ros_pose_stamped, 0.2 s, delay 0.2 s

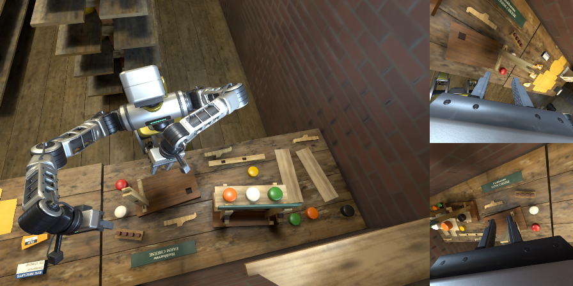R 517 -244 400, 14 26 -96, -19 -94 -28, 24. L 378 -40 372, 6 -43 -90, 13 -89 43, 46. Base. Camera 673 37 1119, -39 18 -90, 35 94 4
right_pose: {position: {x: 0.5175, y: -0.2444, z: 0.3997}, orientation: {x: -0.984, y: 0.105, z: -0.054, w: 0.137}}
right_gripper: {position: 0.0243}
left_pose: {position: {x: 0.3777, y: -0.0396, z: 0.3719}, orientation: {x: 0.972, y: 0.071, z: 0.015, w: 0.223}}
left_gripper: {position: 0.0460}
base: {forward: 0.0000, left: 0.0000, turn_left: 0.000}

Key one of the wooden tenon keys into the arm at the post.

right_pose: {position: {x: 0.5184, y: -0.2447, z: 0.3829}, orientation: {x: -0.984, y: 0.105, z: -0.054, w: 0.137}}
left_pose: {position: {x: 0.3773, y: -0.0397, z: 0.3720}, orientation: {x: 0.972, y: 0.071, z: 0.015, w: 0.223}}
